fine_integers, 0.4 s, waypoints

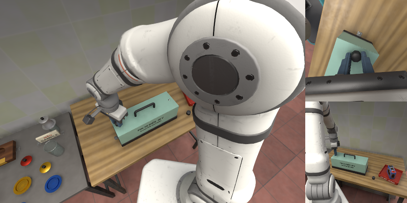R 268 352 880, 0 0 -100, 38 92 0, 23. Base. Head 8 53. Camera -3 160 1410, 60 9 -79, 14 -99 0
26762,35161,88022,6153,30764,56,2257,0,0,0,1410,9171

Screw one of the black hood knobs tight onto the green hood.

26761,35165,87899,16969,26376,27,21,-13,1,0,1387,9160
